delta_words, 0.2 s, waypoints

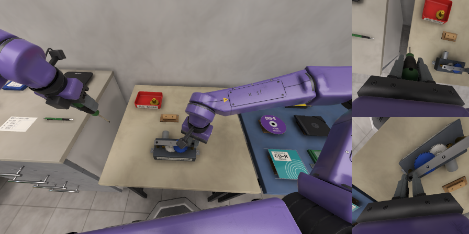R 71 477 243, 0 100 0, -89 0 46, 16. L -292 320 296, 2 95 31, 100 0 -5, 35. Base. Head -8 52. Camera 574, 0 79 62, 100 0 0

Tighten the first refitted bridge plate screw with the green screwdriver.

R right 0 ccw 37 L right 0 close 10 B500500500
